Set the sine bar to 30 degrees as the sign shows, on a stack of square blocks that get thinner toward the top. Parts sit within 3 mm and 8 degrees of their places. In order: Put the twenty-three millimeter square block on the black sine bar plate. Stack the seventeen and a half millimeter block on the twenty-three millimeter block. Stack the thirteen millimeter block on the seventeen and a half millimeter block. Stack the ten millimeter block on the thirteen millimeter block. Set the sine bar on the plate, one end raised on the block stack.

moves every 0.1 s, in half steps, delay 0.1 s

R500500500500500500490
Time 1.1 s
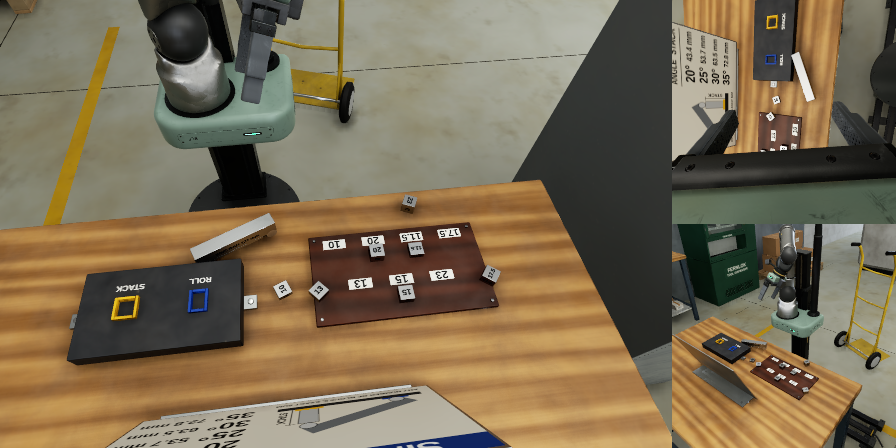C557 R474581355472587459475534590110e426524442

R506506501
R516516504500500500489
R535534508501494502500
R554554513503488503493
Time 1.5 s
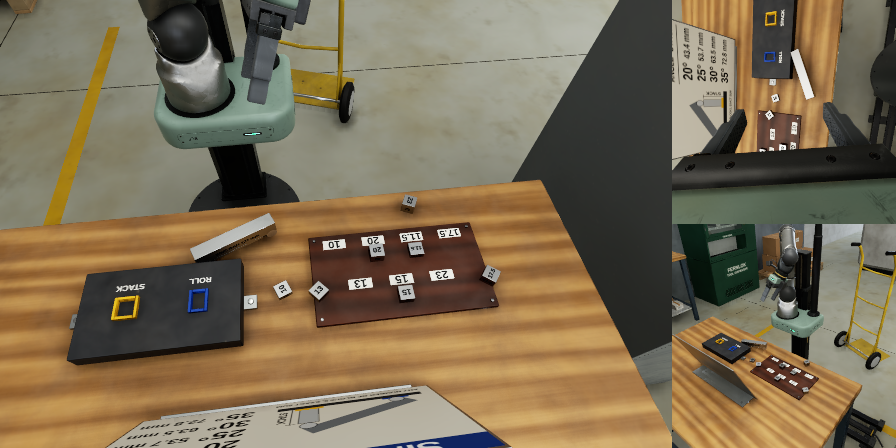C557 R478585356473587459473534590089e427524440

R566566516507480506500
R570568517508472508490
R572566517508466508500
R568564516510464511493
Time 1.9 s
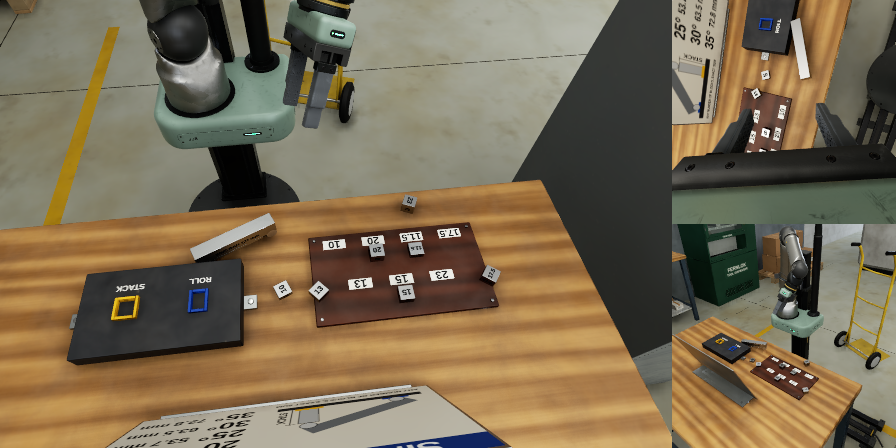C557 R491598359475588459457528586072e433525435

R566562516508464510500
R569562514508466510490
R568562516507466512500
R570564517505464512493
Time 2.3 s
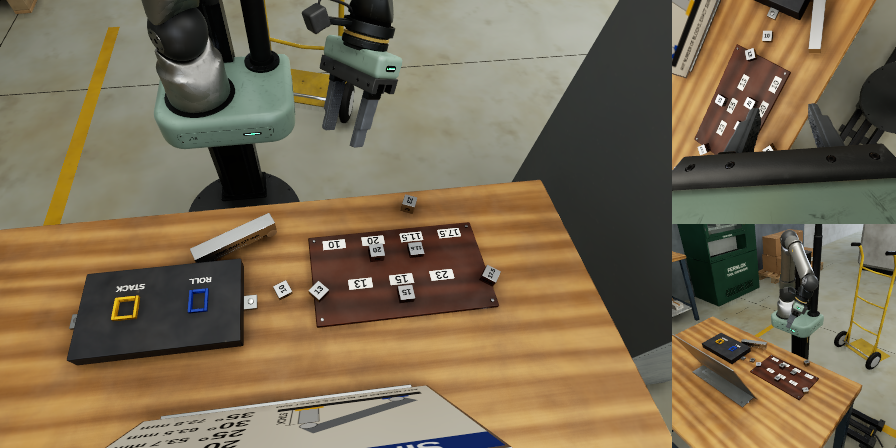C557 R506612362479588459433518572055e443528428

R570562517504464511500
R570562517503466513500
R570566517503466513500
R572566517501466513500
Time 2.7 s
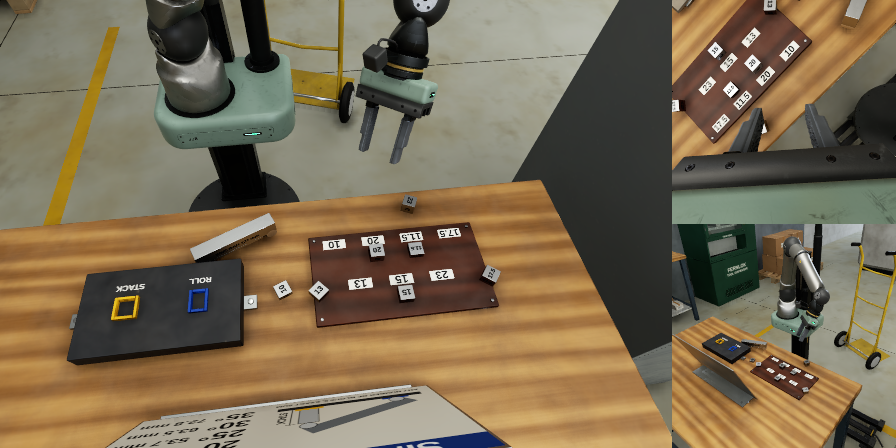C557 R524628367481588456413507549048e459535420

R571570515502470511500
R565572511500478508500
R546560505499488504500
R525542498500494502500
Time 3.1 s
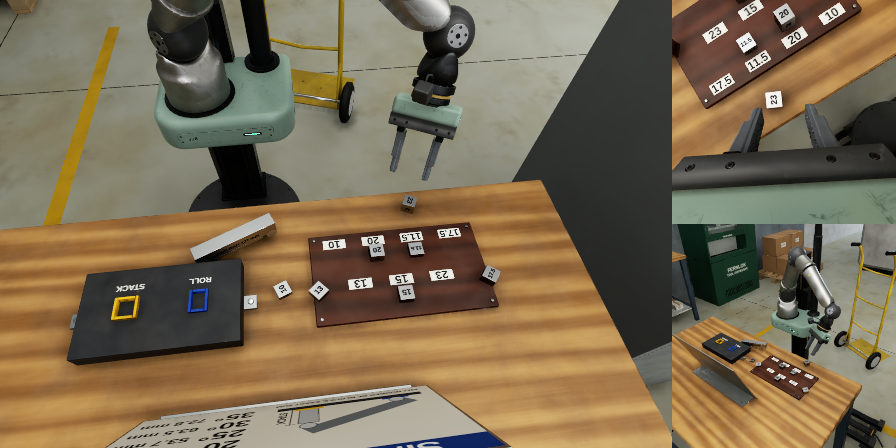C557 R536642369483587453406500534048e470543416

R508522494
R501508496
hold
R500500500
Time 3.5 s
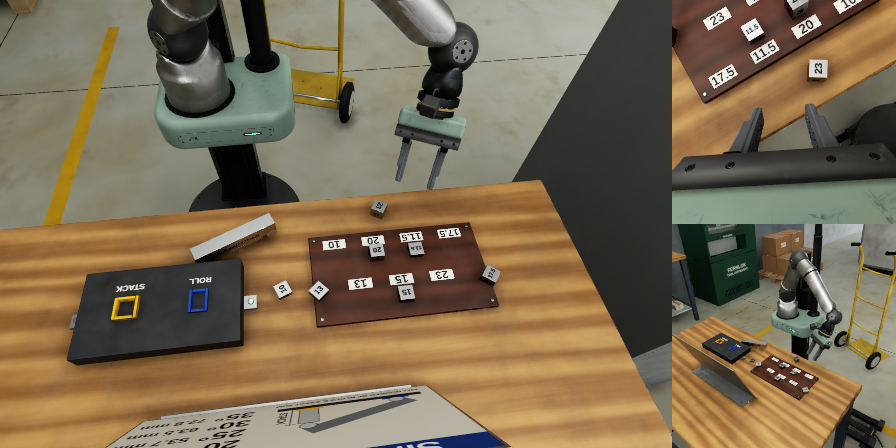C557 R538646368483586453405500533048e474546414

hold
R494498499
R485496494500502500500
R469490493500506500500
R451480490502512499500
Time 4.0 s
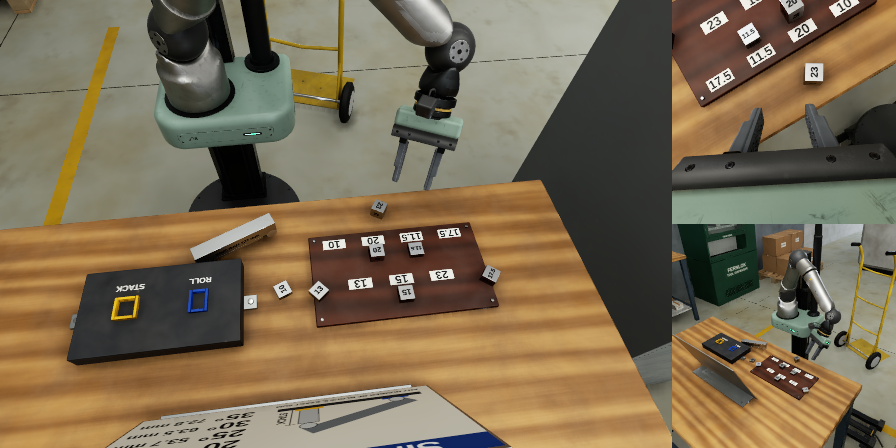C557 R536645367483586453406500534048e473546414

R447480488502512499500
R457490484500512500500
R470504487500508500500
R483512486500504500500
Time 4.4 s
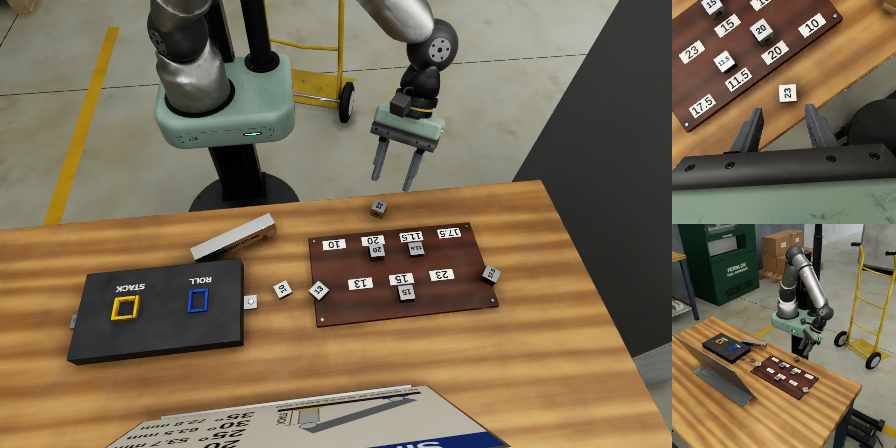C557 R526642365480587455409500542048e467541415

R492512490
hold
R500500500
hold
R500500500
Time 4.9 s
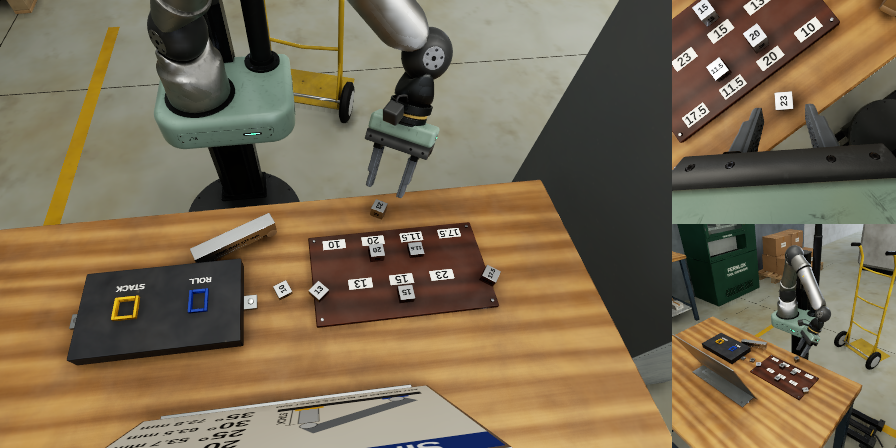C557 R524644363479587455410500543048e467542414

R499506498
R496516491
R492526484
R489532479
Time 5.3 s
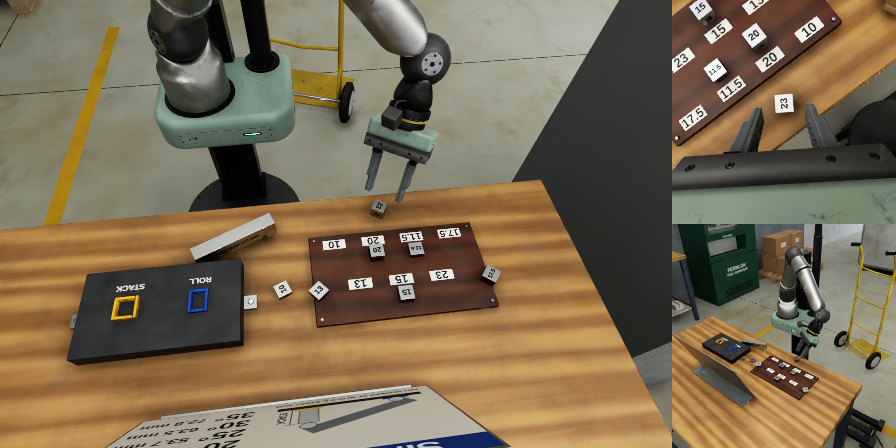C557 R524647361479587455410500543048e467542413

R491530479
R493522486
R496512493500502500500
hold
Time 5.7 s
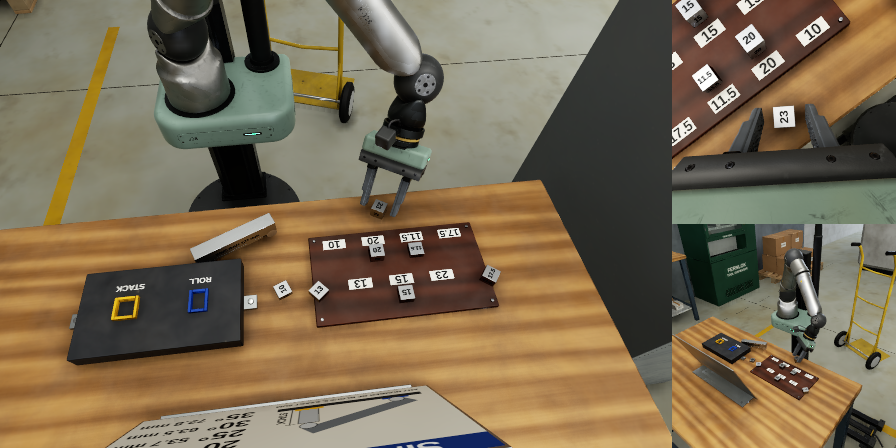C557 R522652358479587455410500543048e469544410

hold
R500500500500500500460
R500500500500500500460
R500500500500500500463
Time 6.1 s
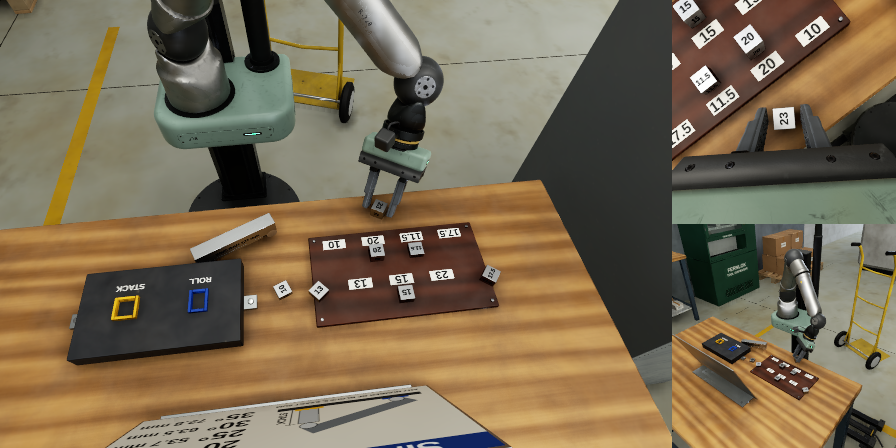C557 R522653358479587456410500544024e469545410

hold
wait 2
R500486500
R499470498
R488454489500498500500
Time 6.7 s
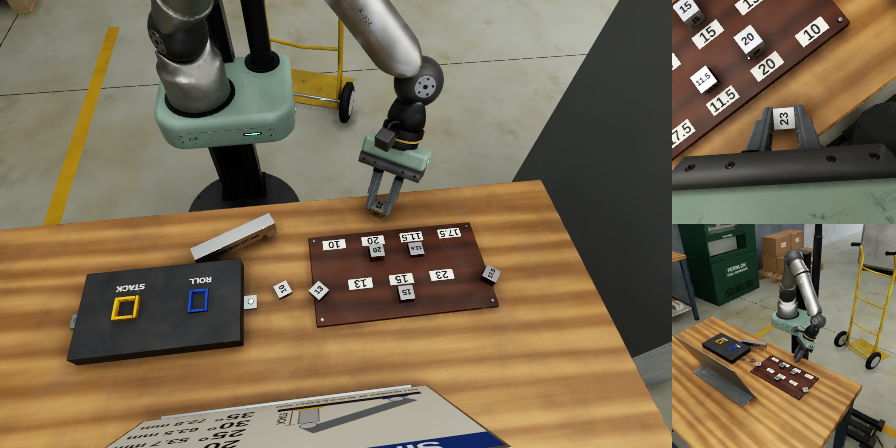C557 R522652358479587456410500544023e468544410

R473448477
R448456461500494500500
R429470444500490500500
R416480437500488500500
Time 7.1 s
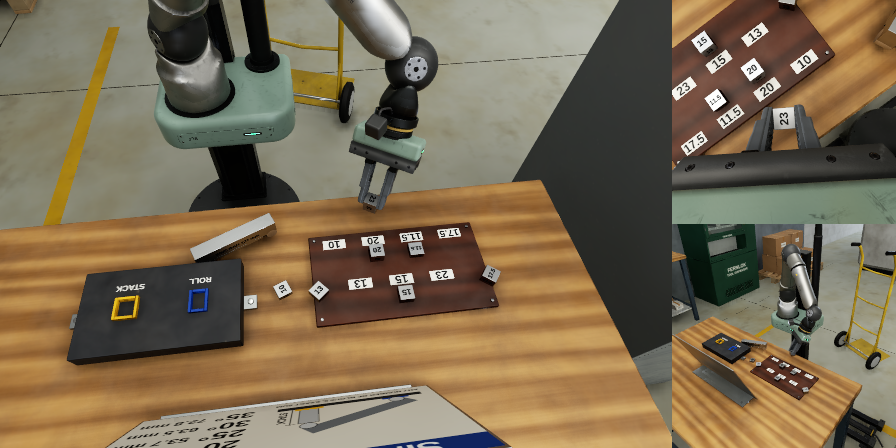C557 R515642353480587455409500541023e460539412

R414486439500484500500
R411488440500482500500
R409490443500482500500
R405492449500480500500
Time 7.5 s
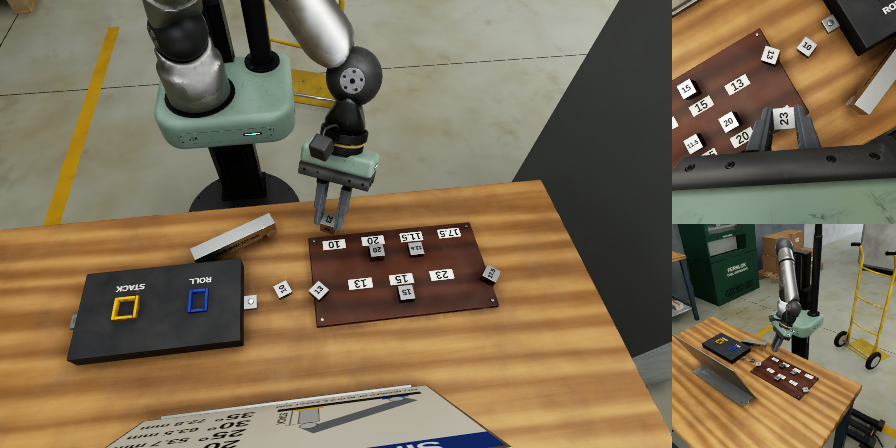C557 R496638339485587453405500530023e448534412

R404492455500480502500
R403490459500482502500
R400492462500482500500
R397492467500480500500
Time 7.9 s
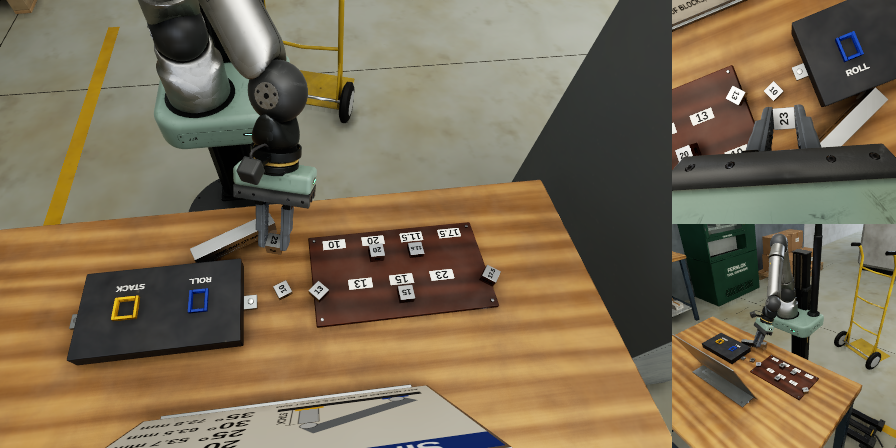C557 R475637328492587452401499516023e437530414

R397490474500480500500
R396490478500482500500
R396492479500482500500
R395494483500482500500
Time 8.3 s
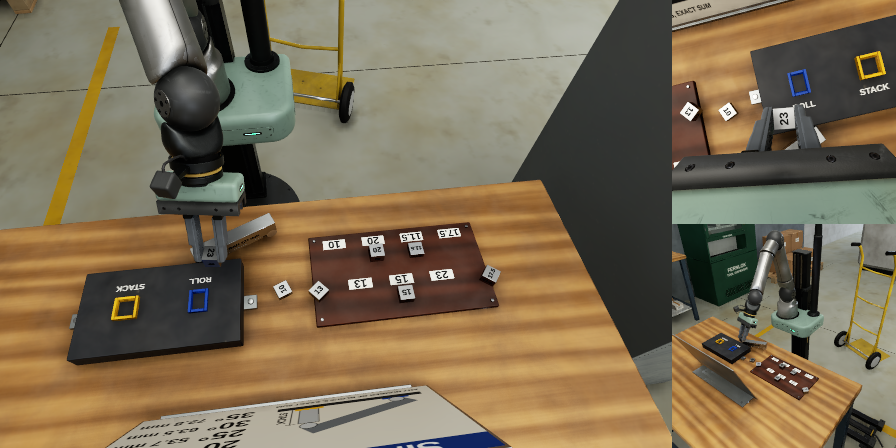C557 R452635322499587451400500501023e426528417

R396494486500484500500
R416498490500490500500
R435502495500494502500
R444502495500496502500
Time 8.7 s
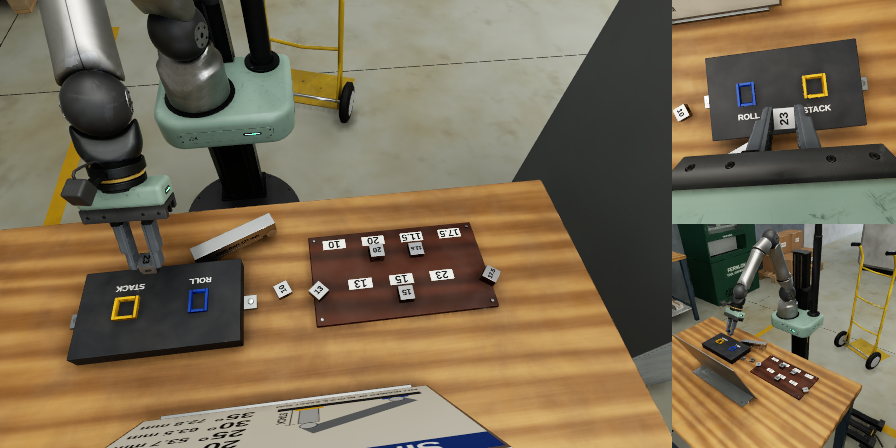C557 R431634319505587451400501491023e415528418

R452504495
R462510497500498500500
R480510499
hold
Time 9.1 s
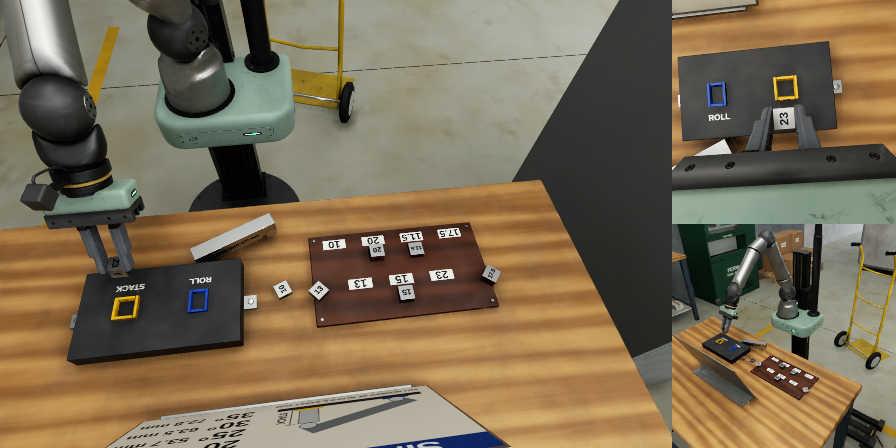C557 R420635318506587451401500488023e407529418

R500502500
hold
R500500500
R502502492
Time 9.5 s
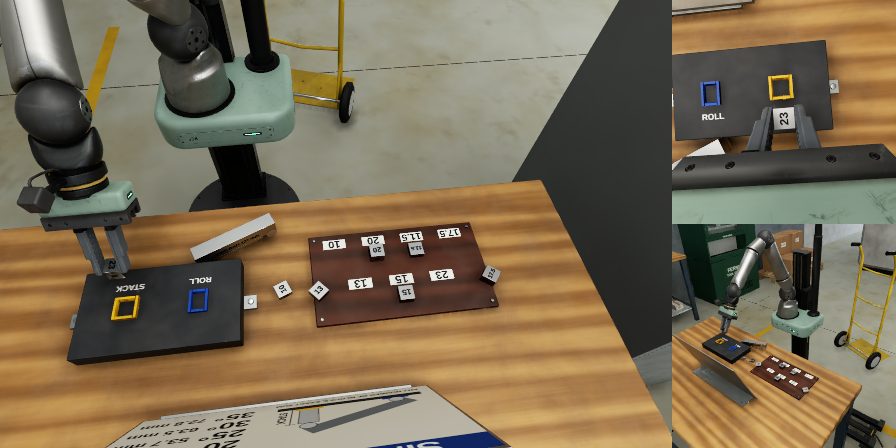C557 R419636318506587451401500488023e406529417

R505506479e483510477
R507514463e474518463
R508520450e473526448
R509524455e479526452
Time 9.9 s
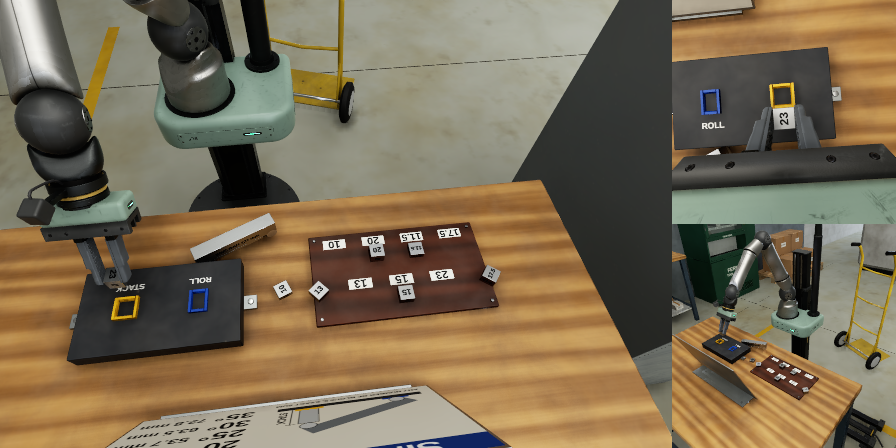C557 R420638313506587451401500488023e403531412

R504526472
R503524488
R503520497
R500514500
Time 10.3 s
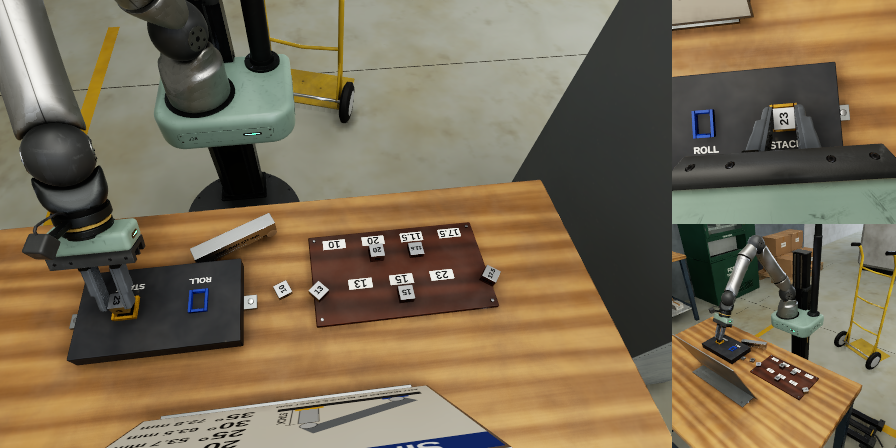C557 R421643306506587451401500488023e401536404

R500508502500500500525
R500506500
hold
R500500500
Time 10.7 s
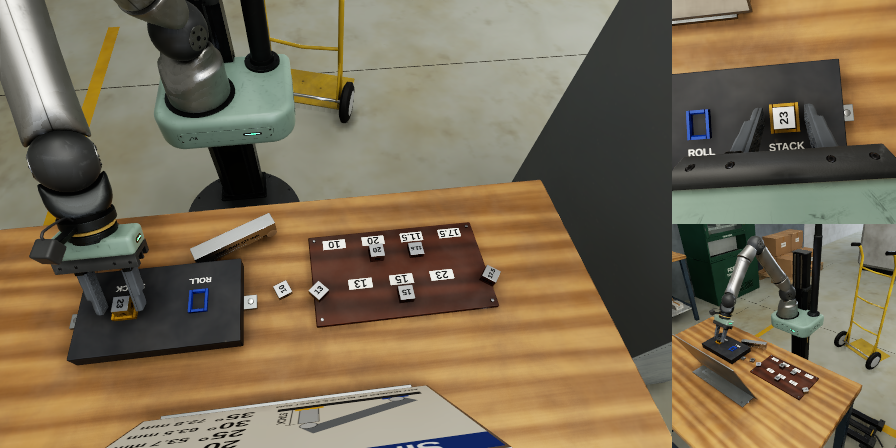C557 R421646306506587451401500488048e401537402

hold
hold
R500498500
R499486504
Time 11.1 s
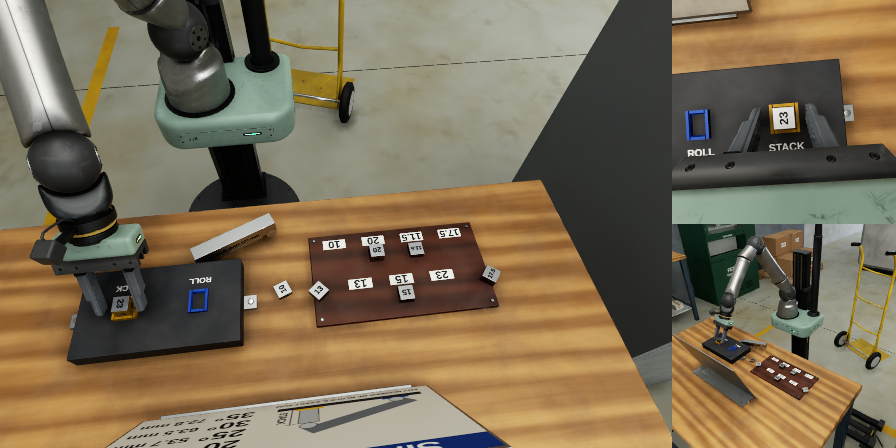C557 R421646306506587451401500488048e401537402

R503472507
R517464506498498500500
R539462501498494500500
R570470492500488500500
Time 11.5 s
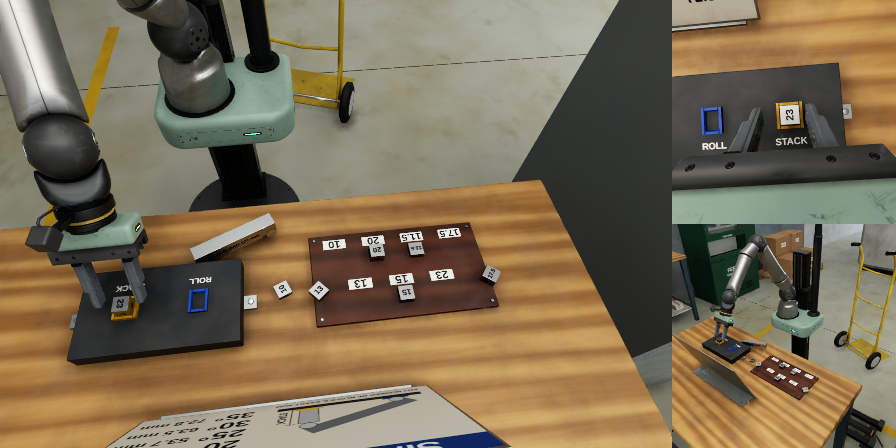C557 R424640307506587451401500487048e401535406

R595482481498482500500
R606494476496474499500
R606498478497466497500e488526454
R599502480497464497500e469538448
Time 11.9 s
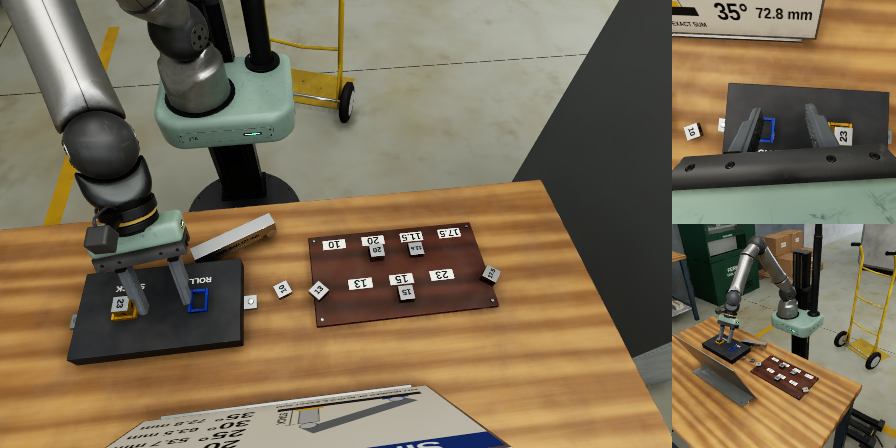C557 R445636303515586451405500470048e405536402

R592502483497462497500e460546445
R592502487495462497500e460552441
R592504487495462497500e465560438
R598504492495462497500e474568434
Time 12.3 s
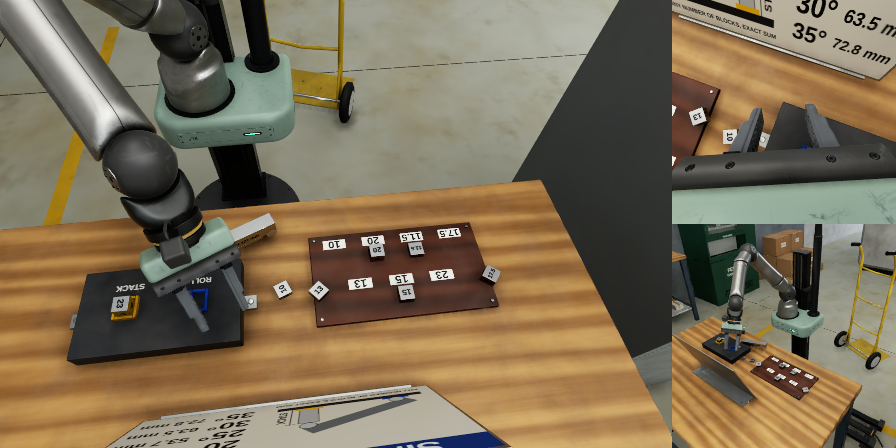C557 R468637300532584456419500441048e395549387

R606504496495464495500e489568434
R609502501495466495500e510560439
R612504506497468495500e520562441
R612504512497474495500e535552449
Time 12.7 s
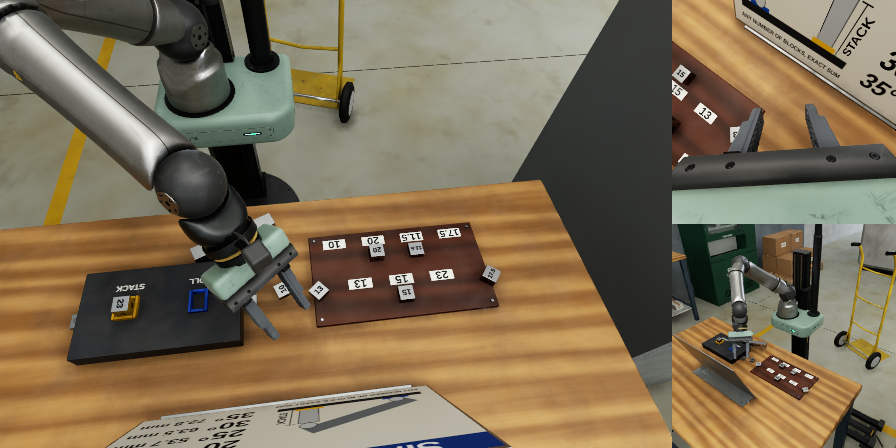C557 R493637300545581464438500422048e396563373

R611504516495482495500e550534462
R611504524495486495500e564516474
R608506530497490493500e570506484
R605504535497494493500e574496493
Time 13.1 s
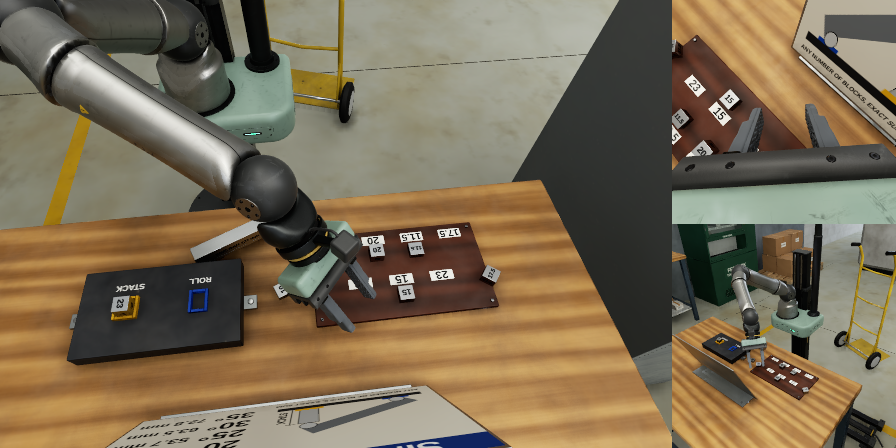C557 R514638304552579467446500416048e406568367

R601504540495498495500e576492500
R600504546495500495500
R599506550497500495500
R597506552497500495500
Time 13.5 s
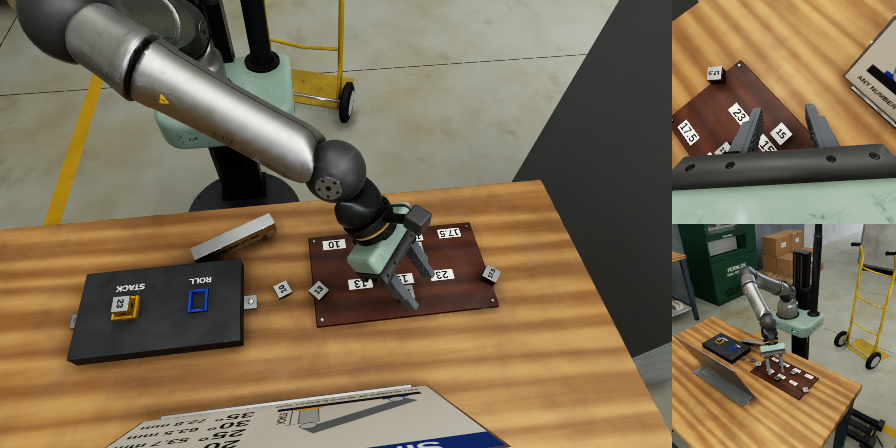C557 R537640313556576466448500415048e423567366

R595508551499502496500
R591512548499502498500
R580516544498502500500
R557516528
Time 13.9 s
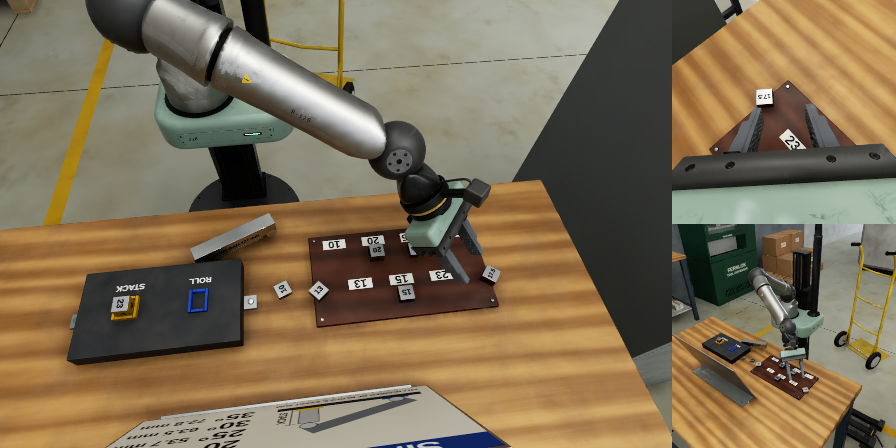C557 R560642325557574464447500415048e446566371

R534516512
R514510503
R504502501
hold
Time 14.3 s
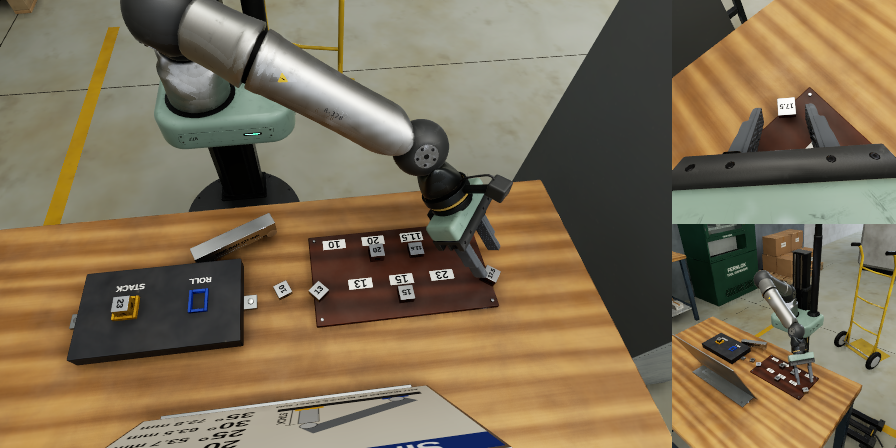C557 R564645327557574464447500415048e450567371

R500500500
R500502500
R503508495
R509516490
R515524487
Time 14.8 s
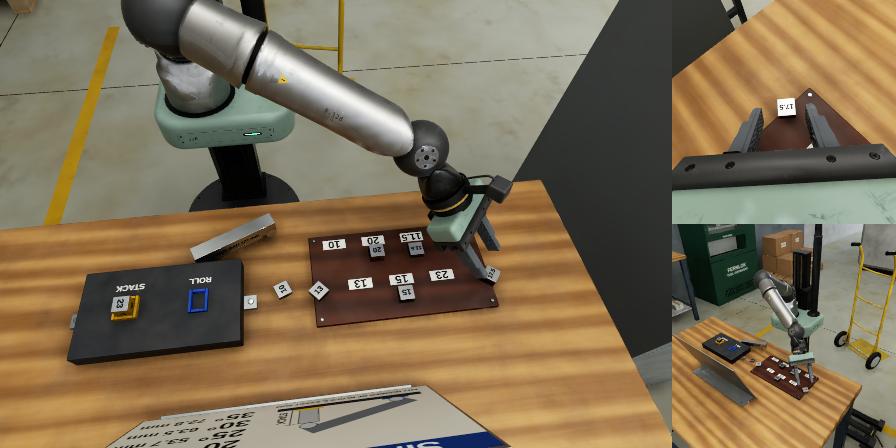C557 R565645327557574464447500415048e451568371

R518528486
R513522487
R508514494
R504506499
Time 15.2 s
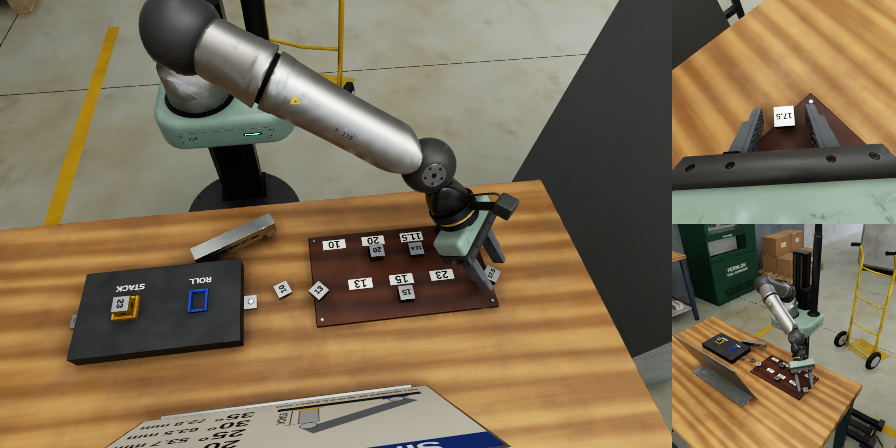C557 R568651324557574464447500415048e454573369

hold
hold
R498500500500500498460
R500500498500500498460
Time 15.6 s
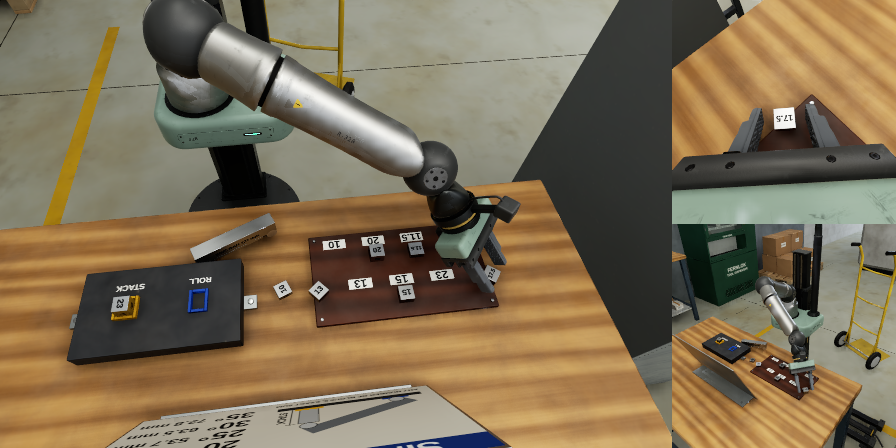C557 R568651324557574464447500415048e455574369

R500500498500500500460
R502500500500500500490
R500500502500500500490
R500500500500500500490
hold
